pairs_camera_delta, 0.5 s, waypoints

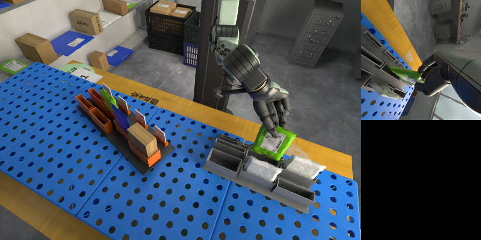R 292 29 631, 38 91 17, 62 -39 69, 18, tips 19 37 148, 31 74 150, 8 74 150, -13 50 70. Camera 774, 1 -65 -76

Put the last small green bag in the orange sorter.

position x=-69 y=-67 z=-22 rotation rx=-0.3 ry=+18.9 rz=+18.2 grip=-14 thumb thumb_x=+2 thumb_y=+22 thumb_z=-7 index index_x=-2 index_y=-13 index_z=-4 middle middle_x=-1 middle_y=-12 middle_z=-5 ring ring_x=+0 ring_y=+3 ring_z=-3
